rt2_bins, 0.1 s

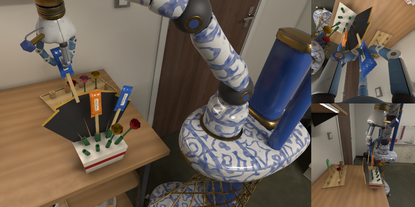R 556 -191 390, -11 -20 -97, 15 -97 18, 21, tips 0 -10 146, 19 12 146, -20 11 146. Base. Camera 663 442 762, -44 -65 -62, -87 47 12

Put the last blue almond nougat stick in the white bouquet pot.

0 133 134 111 131 133 126 244 128 128 128 128 128 128 128 128 128 128 128 128
